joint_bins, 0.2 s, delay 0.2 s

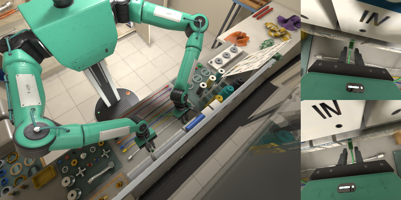R joints 91 13 -124 89 -127 55 -80, 675 -39 110, 51 -3 -86, -5 -100 0, 24. L joints 83 40 -112 95 -128 54 -105, 679 223 111, 46 1 -89, 3 -100 0, 24. Torso joints 785. Base. Camera 756 -107 923, -35 28 -89, 63 78 0

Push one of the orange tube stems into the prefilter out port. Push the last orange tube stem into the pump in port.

130 130 131 142 131 149 156 55 131 132 128 143 126 148 156 55 127 128 128 128
